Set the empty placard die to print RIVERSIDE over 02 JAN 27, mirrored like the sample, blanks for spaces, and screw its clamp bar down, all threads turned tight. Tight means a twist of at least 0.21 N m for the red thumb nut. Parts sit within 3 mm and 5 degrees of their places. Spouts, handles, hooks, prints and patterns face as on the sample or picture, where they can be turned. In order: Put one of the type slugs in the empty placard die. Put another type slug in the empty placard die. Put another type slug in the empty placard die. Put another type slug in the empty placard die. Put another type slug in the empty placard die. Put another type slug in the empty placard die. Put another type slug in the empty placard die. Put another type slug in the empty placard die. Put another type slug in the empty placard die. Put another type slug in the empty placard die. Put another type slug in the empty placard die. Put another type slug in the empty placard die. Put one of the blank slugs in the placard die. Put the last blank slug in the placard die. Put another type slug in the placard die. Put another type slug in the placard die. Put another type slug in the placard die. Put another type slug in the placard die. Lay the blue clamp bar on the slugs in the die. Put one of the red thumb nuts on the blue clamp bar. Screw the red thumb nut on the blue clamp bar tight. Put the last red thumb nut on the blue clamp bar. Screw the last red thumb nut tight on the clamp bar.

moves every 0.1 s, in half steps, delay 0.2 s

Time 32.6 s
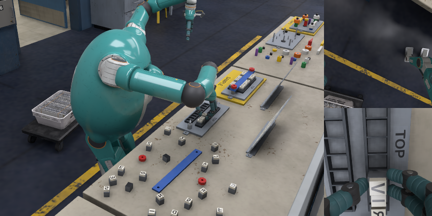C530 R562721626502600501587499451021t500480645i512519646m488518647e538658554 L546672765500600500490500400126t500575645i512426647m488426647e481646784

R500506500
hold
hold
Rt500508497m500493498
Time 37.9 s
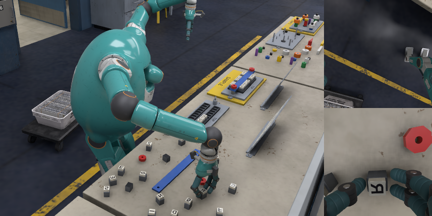C530 R551726502500600500576500565028t500477646i512522647m488521647e480645506 L546672765500600500490500400126t500575645i512426647m488426647e481646784

R500498500t500500499i500495500m500499499
R500482500t500504498i500498499m500496498
R501460503500498500500t500508497i500496498m500493497
R504442518t500512496i500494497m500492497
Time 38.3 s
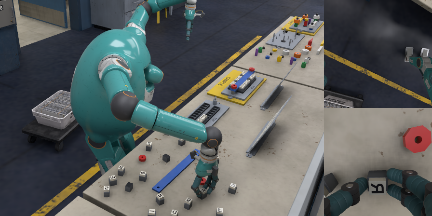C530 R551726502500600500576500565023t500479646i512519647m488519648e480645506 L546672765500600500490500400126t500575645i512426647m488426647e481646784

R505436541500502500500
R512448576500510500500
R513470604500516500500t500510497
R516488619500524500500
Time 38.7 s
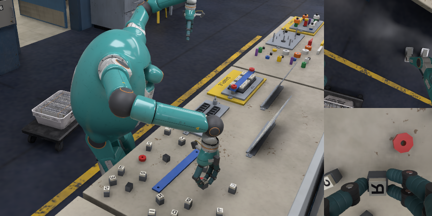C530 R552715506500600500576500565021t500480645i512518646m488518647e479642506 L546672765500600500490500400126t500575645i512426647m488426647e481646784

R517496622500534500500e538504509
R515500621500540500500
R516500624501540498500
R516504624503540499500
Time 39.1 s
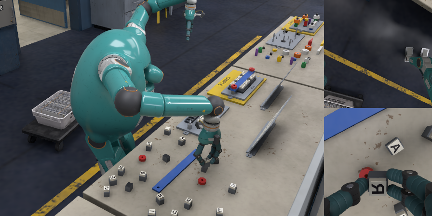C530 R555711530500600500586500551021t500480645i512519646m488518647e484642508 L546672765500600500490500400126t500575645i512426647m488426647e481645784

R517500622503542499500
R515500623500544500500e576514536
R516500624500542500500e580510542
R516500624501542498500
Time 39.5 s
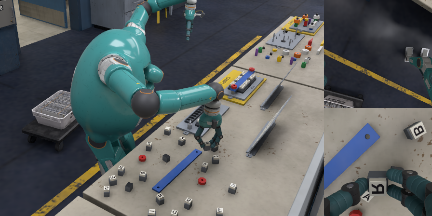C530 R558711557500600501597500523021t500480645i512519646m488518647e498646512 L546672765500600500490500400126t500575645i512426647m488426647e481645784

R515500621503542499500
R515498621501542498500
R515500621501542498500
R516500624501542498500e574506586
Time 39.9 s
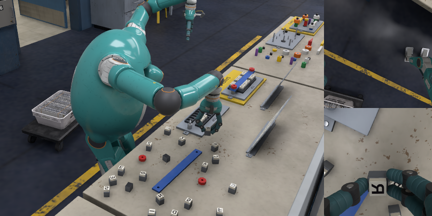C530 R562711584501600501600499492021t500480645i512519646m488518647e516649524 L546672765500600500490500400126t500575645i512426647m488426647e481646784

R517500622501540498500e568502594
R517500622501534498500e561504600
R515502618501528498500e551506601
R513512604501520498500e539510593
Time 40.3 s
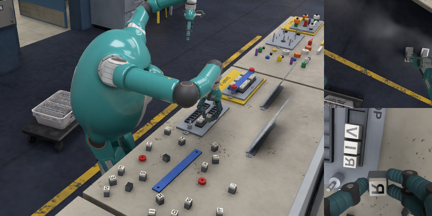C530 R565711611501600500592499462021t500480645i512519646m488518647e533651542 L546672765500600500490500400126t500575645i512426647m488426647e481646784

R511522583502510501500
R506532548502504501500
R502536517
R499526502501500498500
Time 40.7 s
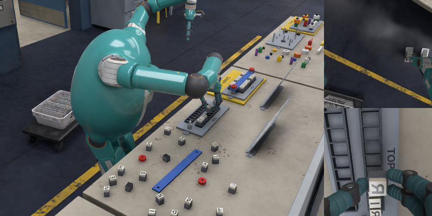C530 R568714633501600500586499448021t500480645i512519646m488518647e541653563 L546672765500600500490500400126t500575645i512426647m488426647e481645784

hold
hold
hold
R501502498500498500500
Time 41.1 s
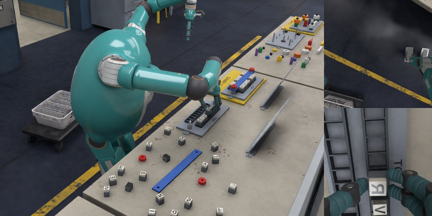C530 R568719635502600501585499448021t500480645i512519646m488518647e542656565 L546672765500600500490500400126t500575645i512426647m488426647e481646784

R503504499502494501500
R503508499504494502500
R500508500501496503500
R500508500
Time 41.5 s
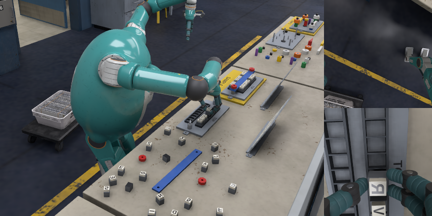C530 R568720635501600501587500450021t500480645i512519646m488518647e542656564 L546672765500600500490500400126t500575645i512426647m488426647e481646784

R500508500
R500510500
R500510500
R500508500
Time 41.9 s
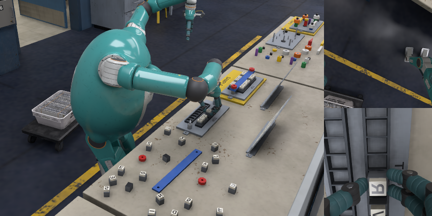C530 R568722635500600501587501451021t500480645i512519646m488518647e542658564 L546672765500600500490500400126t500575645i512426647m488426647e481646784

R500506500
R500504500
hold
hold
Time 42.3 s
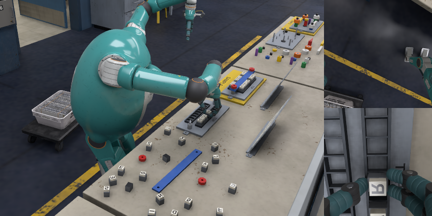C530 R568723635500600501587500451021t500480645i512519646m488518647e542659565 L546672765500600500490500400126t500575645i512426647m488426647e481646784

Rt500507498i500495499m500494499
Rt500502499i500498499m500498499
Rt500499500i500501500m500501500
Rt500498500i500502500m500502500
Rt500497500i500503500m500503500
Rt500496500i500504500m500504500
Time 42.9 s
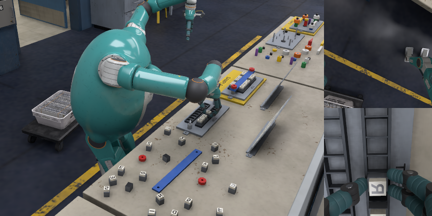C530 R568723635500600501587501451024t500479646i512520646m488520647e542659565 L546672765500600500490500400126t500575645i512426647m488426647e481646784

Rm500504500
hold
hold
hold
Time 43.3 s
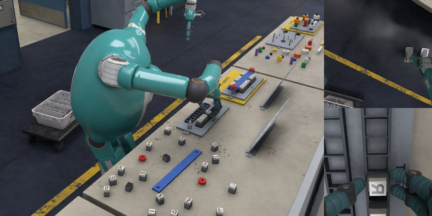C530 R568723635500600501587501451032t500475646i512524647m488524647e542659565 L546672765500600500490500400126t500575645i512426647m488426647e481646784

R500498500
R500480500
R498460495t500499500i500502500m500501500
R490448472
R478448443
R467464413500498500500e467470413
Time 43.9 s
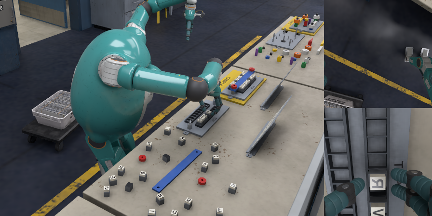C530 R568719635500600502587501451033t500474646i512524647m488525647e542657564 L546672765500600500490500400126t500575645i512426647m488426647e481646784

R457484389500496500500
R454496381499492502500
R454498381499490502500
R453500383499490502500
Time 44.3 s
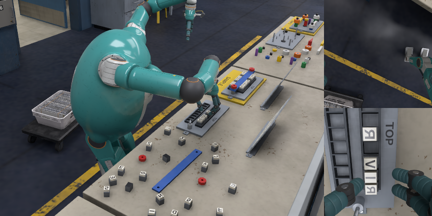C530 R561711617501600502588500452035t500474646i512526647m488525647e535651546 L546672765500600500490500400126t500575645i512426647m488426647e481646784

R453500383499490502500
R455500384499490502500
R455500384499488502500e393472428
R455500384499488502500e388466439
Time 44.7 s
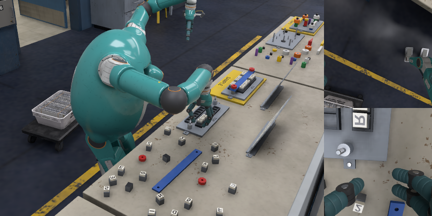C530 R552711592501600502591500459035t500474646i512526647m488525647e517649524 L546672765500600500490500400126t500575645i512426647m488426647e481646784

R453500383499490502500
R453500383499490502500
R454498381498488499500
R454500381498488499500
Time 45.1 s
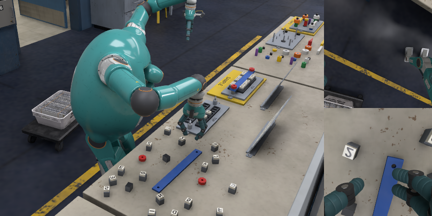C530 R542711566500600501594501467035t500474646i512526647m488525647e492643510 L546672765500600500490500400126t500575645i512426647m488426647e481645784

R454500381499488502500
R455500384499488502500
R455500384499488502500
R455500384500488500500
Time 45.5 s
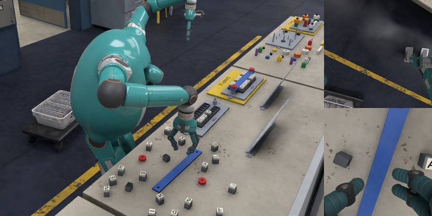C530 R532711540500600501597500475035t500474646i512526647m488525647e467634507 L546672765500600500490500400126t500575645i512426647m488426647e481645784

R453500383500488500500
R453498383497488501500
R454498381497488501500e465490511
R455500384500490500500
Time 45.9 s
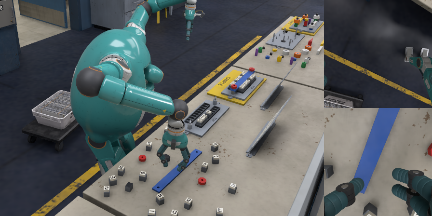C530 R522711515500600501599500483035t500474646i512526647m488525647e452626510 L546672765500600500490500400126t500575645i512426647m488426647e481645784

R457504385500492500500
R457512389499494502500
R459522402499494502500
R474532434
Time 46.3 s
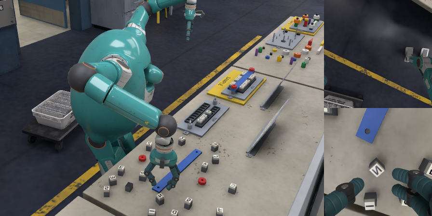C530 R512711489500600501600500490035t500474646i512526647m488525647e447624512 L546672765500600500490500400126t500575645i512426647m488426647e481646784

R486536466
R496524486
hold
hold
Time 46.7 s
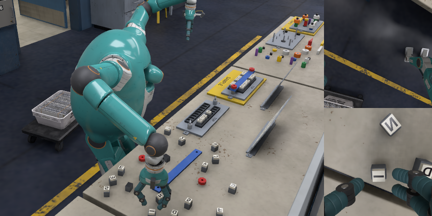C530 R506718474500600501600500493035t500474646i512526647m488525647e450627510 L546672765500600500490500400126t500575645i512426647m488426647e481646784

hold
hold
R502516501500502500500
R504532502498504499500
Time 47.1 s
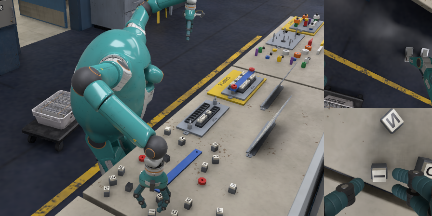C530 R506718474500600500600500493035t500474646i512526647m488525647e450627510 L546672765500600500490500400126t500575645i512426647m488426647e481646784

R504538502
R502536501
R500522500
hold
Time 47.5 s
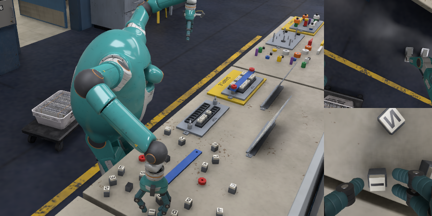C530 R507725474500600500600500491035t500474646i512526647m488525647e452628509 L546672765500600500490500400126t500575645i512426647m488426647e481646784

hold
R498500499t500505500i500496500m500495500
R499500497i500495500m500494500
Rt500505500i500495500m500494500
Rt500505500i500495500m500494500
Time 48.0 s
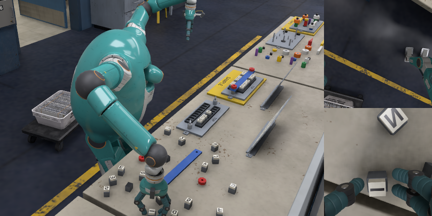C530 R507727474500600500600500491033t500475646i512525647m488524647e453629509 L546672765500600500490500400126t500575645i512426647m488426647e481646784

Rt500505500i500495500m500494499
R500496500t500500499i500495500m500499499
R500478500t500503498i500498499m500496498
R501456503t500508497i500497498m500494498
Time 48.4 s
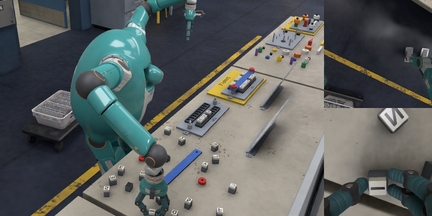C530 R507727473500600499600500491023t500479646i512520647m488519647e453629509 L546672765500600500490500400126t500575645i512426647m488426647e481646784

R509432518t500512497i500495498m500492498
R515420540500502500500t500511497i500494498
R529436574m500491497
R542464601500504500500i500493498
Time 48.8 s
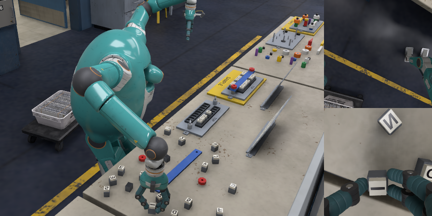C530 R507718475500600499600500491022t500480645i512519646m488519647e450626510 L546672765500600500490500400126t500575645i512426647m488426647e481646784

R550484616500506500500e501504498
R549496621503508499500
R549500623503510499500
R548502620500512500500
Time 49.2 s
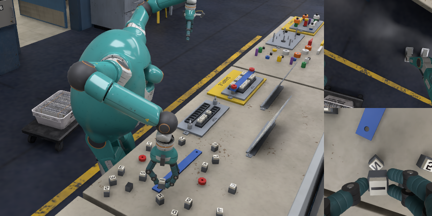C530 R515708495500600499599500488021t500481645i512519646m488519647e447624512 L546672765500600500490500400126t500575645i512426647m488426647e481646784

R548500620500512500500
R549500621503512499500
R549500621503512499500
R549500621501512498500
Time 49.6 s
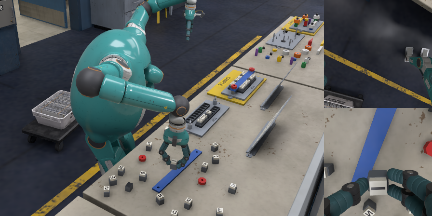C530 R525708522500600499598500480021t500481645i512519646m488519647e455628509 L546672765500600500490500400126t500575645i512426647m488426647e481646784

R548500620501512498500e603540498
R548500620501512498500e614538510
R549500621500512500500
R548502620502512501500
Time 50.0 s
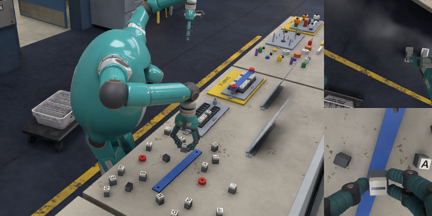C530 R536708548501600500596499472021t500481645i512519646m488519647e474636507 L546672765500600500490500400126t500575645i512426647m488426647e481646784

R549500618503512499500
R547500622501512498500
R549500623501512498500e617522575
R549500623501510498500e607514585
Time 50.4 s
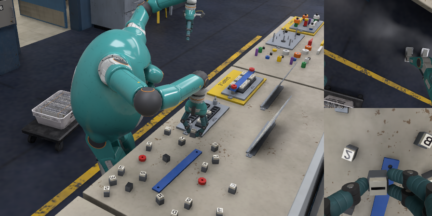C530 R546708574500600500593500464021t500481645i512519646m488519647e501645514 L546672765500600500490500400126t500575645i512426647m488426647e481646784

R548502620501510498500e596512593
R548500620501512498500
R547502622503512499500
R547500622501510498500
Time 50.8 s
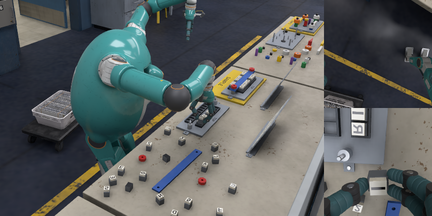C530 R556708600501600500590499457021t500481645i512519646m488519647e525649532 L546672765500600500490500400126t500575645i512426647m488426647e481646784

R548502620501508498500
R547504617501506498500
R542520606
R534536586e520514592
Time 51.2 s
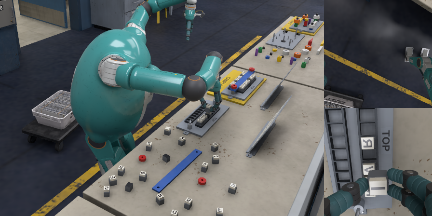C530 R567708627501600500586499450021t500481645i512519646m488519647e540651556 L546672765500600500490500400126t500575645i512426647m488426647e481646784

R520546549
R507544517501500498500
R499532502
hold
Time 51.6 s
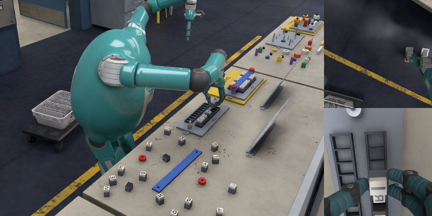C530 R574715645501600500586499448021t500481645i512519646m488519647e544654576 L546672765500600500490500400126t500575645i512426647m488426647e481646784

hold
hold
R501502498
R501506498501498503500
R501508498
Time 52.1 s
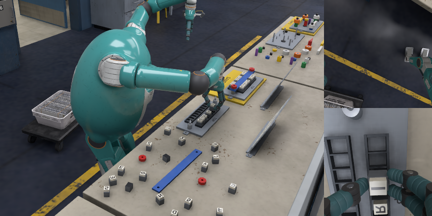C530 R574719645502600500586499448021t500481645i512519646m488519647e544657576 L546672765500600500490500400126t500575645i512426647m488426647e481646784

R500508500
R502508501500498500500
R500510500
R500510500
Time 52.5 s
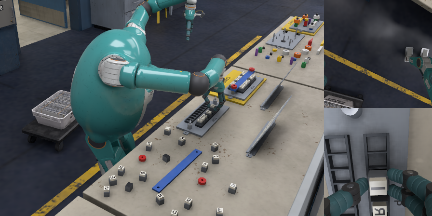C530 R574720645500600501586500449021t500481645i512519646m488519647e544658576 L546672765500600500490500400126t500575645i512426647m488426647e481646784

R500510500
R500508500
R500506500
R500504500
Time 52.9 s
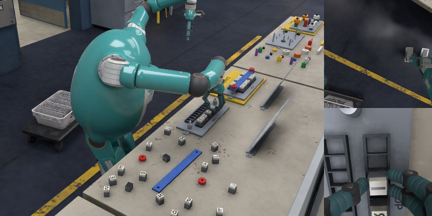C530 R574722645500600501586500450021t500481645i512519646m488519647e544659576 L546672765500600500490500400126t500575645i512426647m488426647e481646784

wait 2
Rt500507498i500494498m500494498
Rt500502499i500498499m500498499
Rt500499500i500501500m500501500
Rt500498500i500502500m500502500
Rt500497500i500503500m500503500
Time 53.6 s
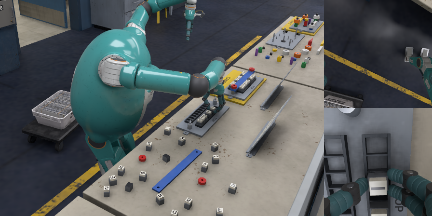C530 R574723645500600501586500450023t500480646i512520646m488519647e544660576 L546672765500600500490500400126t500575645i512426647m488426647e481646784

Rt500496500i500504500m500504500
Rt500496500m500504500
hold
Rt500499500
hold
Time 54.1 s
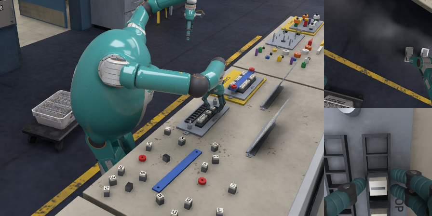C530 R574723645500600501586500450031t500475646i512524647m488523647e544660576 L546672765500600500490500400126t500575645i512426647m488426647e481646784

R500496500
R500480500
R497462492t500499500i500501500m500501500
R490458463
R482464432500498500500
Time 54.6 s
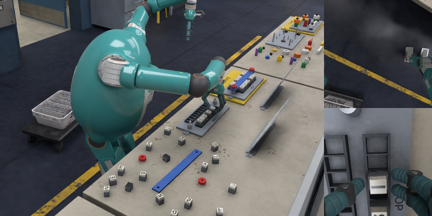C530 R574722645500600501586500450033t500474646i512525647m488525647e544659576 L546672765500600500490500400126t500575645i512426647m488426647e481646784

R472480402500490500500e477482402
R467492383499482502500e464486388
R465498378499474502500e452492385
R465498378499468502500e443492389
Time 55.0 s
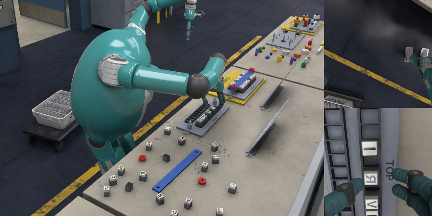C530 R570714632501600501588500453035t500473646i512525647m488526647e541654562 L546672765500600500490500400126t500575645i512426647m488426647e481646784

R463500377499460502500e434492393
R465500378499456502500e426488400
R465500378499454502500
R465500378499454502500
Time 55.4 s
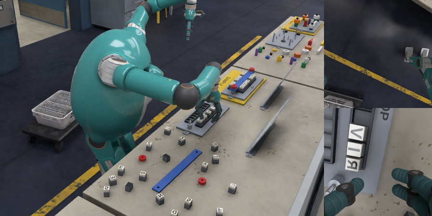C530 R563714605501600501597500474035t500473646i512525647m488526647e529652537 L546672765500600500490500400126t500575645i512426647m488426647e481646784

R465500378499454502500
R465500378499454502500
R465500378499454502500
R465500378499454502500
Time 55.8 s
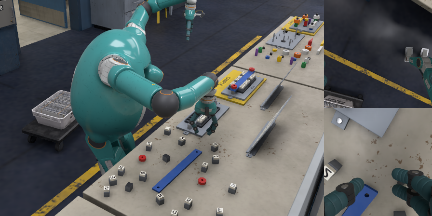C530 R555714578500600501600500508035t500473646i512525647m488526647e510649519 L546672765500600500490500400126t500575645i512426647m488426647e481646784

R465500378500454500500
R465500378500454500500
R465500378499454502500
R465500378499454502500
